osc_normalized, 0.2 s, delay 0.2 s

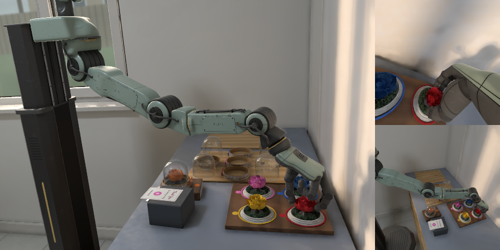R 867 -300 67, 0 0 -100, 94 -35 0, 53, tips 20 17 149, 31 89 150, 8 89 150, -13 50 72. Base. Camera 750 -1186 550, -22 94 -27, 97 21 -8

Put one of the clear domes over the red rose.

[0.000, 0.000, 0.000, 0.000, 0.000, 0.000, -0.27, 0.000, -0.021, 0.000, 0.000, 0.039, 0.000, 0.000, 0.040, 0.000, 0.000, -0.001, 0.034, 0.000, 0.000, 0.000]
